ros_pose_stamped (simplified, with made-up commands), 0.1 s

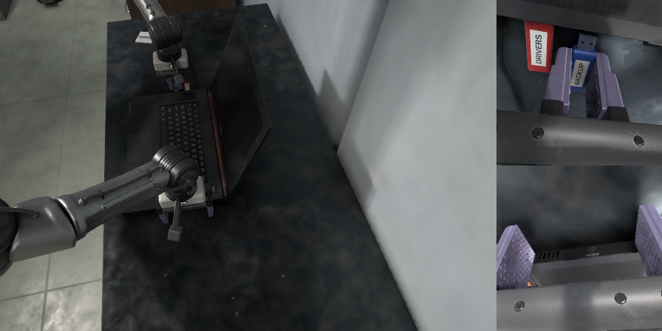R 532 -318 22, 0 0 -100, -100 -8 0, 94. L 489 130 22, 0 0 -100, -100 -9 0, 17. Base. Camera 639 -714 755, 5 57 -82, 100 -9 0
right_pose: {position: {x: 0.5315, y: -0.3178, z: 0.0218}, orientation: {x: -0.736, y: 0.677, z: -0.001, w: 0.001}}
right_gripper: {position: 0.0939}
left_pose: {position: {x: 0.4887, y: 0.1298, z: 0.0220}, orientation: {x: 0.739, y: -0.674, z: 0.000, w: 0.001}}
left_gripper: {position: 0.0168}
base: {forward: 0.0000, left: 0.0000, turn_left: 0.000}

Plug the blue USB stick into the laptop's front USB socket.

right_pose: {position: {x: 0.5308, y: -0.3148, z: 0.0209}, orientation: {x: -0.734, y: 0.679, z: 0.001, w: 0.002}}
right_gripper: {position: 0.0940}
left_pose: {position: {x: 0.4882, y: 0.1303, z: 0.0226}, orientation: {x: 0.739, y: -0.674, z: -0.001, w: 0.000}}
left_gripper: {position: 0.0000}
